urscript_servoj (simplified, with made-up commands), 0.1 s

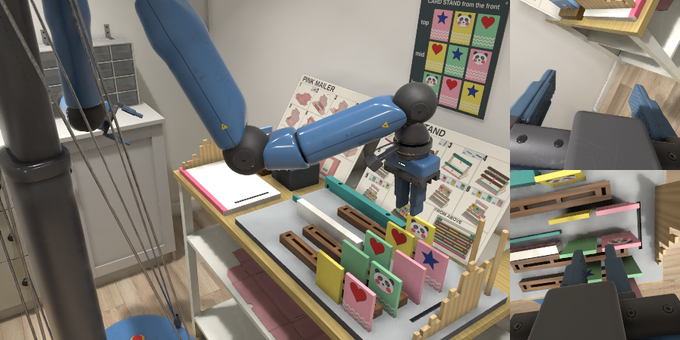R joints 48 20 96 6 -109 -36, 421 -566 207, 15 -2 -99, -18 -98 0, 26. L joints 79 -7 95 57 -109 -166, 300 412 130, 71 -49 -50, -63 -14 -77, 94. Torso joints 768. Base. Camera -318 -932 666, 59 67 -44, 75 -66 -1
right: servoj([0.8454, 0.3512, 1.6670, 0.1058, -1.8954, -0.6292])
right: rq_move(185)
left: servoj([1.3765, -0.1153, 1.6579, 1.0025, -1.9059, -2.8906])
left: rq_move(0)
set_torso([0.768])
set_base([0.000, 0.000, 0.0000])

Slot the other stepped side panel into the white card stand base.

right: servoj([0.9245, 0.4480, 1.5094, 0.1108, -1.8311, -0.7138])
set_base([0.000, 0.000, 0.0002])
